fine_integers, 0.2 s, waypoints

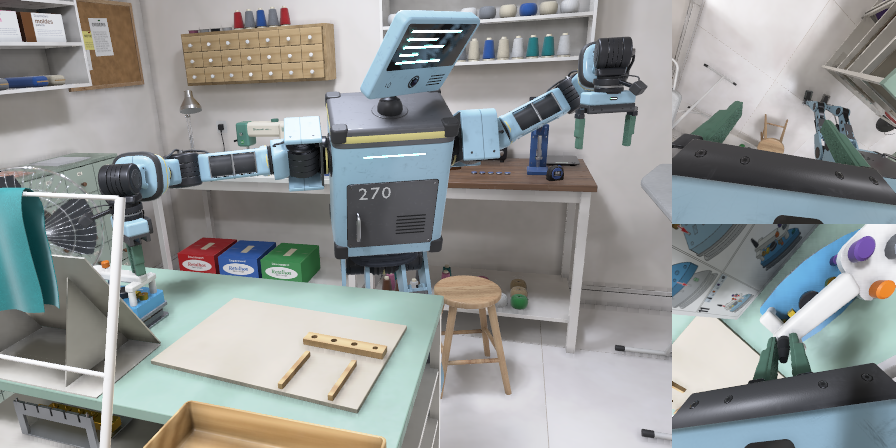R 404 -640 1022, 2 2 -100, -81 -58 -2, 16. L 314 487 1225, 0 0 -100, 0 -100 0, 110. Base. Camera 1521 -241 1460, -95 5 -31, 7 100 -5
40365,-64023,102230,-27744,14238,-116,1640,31373,48704,122491,31396,35,66,11000,0,0,0

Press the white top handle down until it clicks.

40351,-64223,101230,-27763,14250,42,0,31523,48471,122617,31427,31,37,11000,-6,-30,-3
